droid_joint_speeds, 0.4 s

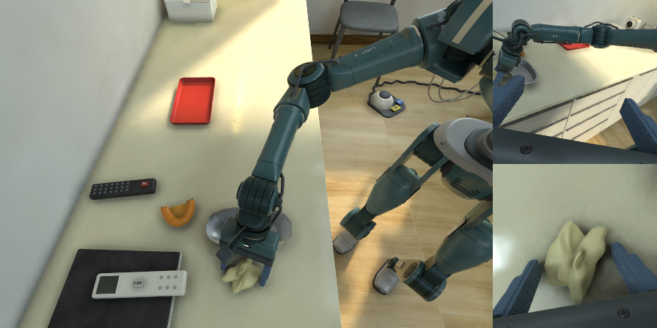R joints 63 37 -66 70 -112 62 0, 638 -228 876, 39 22 -89, 47 -88 -1, 80. L joints 28 37 -9 135 -79 70 -21, 337 66 1149, 10 -96 -25, -100 -10 0, 110. Torso joints 412. Camera 701 -121 1478, -35 -44 -83, -76 65 -3

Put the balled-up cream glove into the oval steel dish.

[0.00, 0.00, 0.00, 0.00, 0.00, 0.00, 0.00, 0.76, 0.00, 0.00, 0.00, 0.00, 0.00, 0.00, 0.00, 0.00, 0.000]
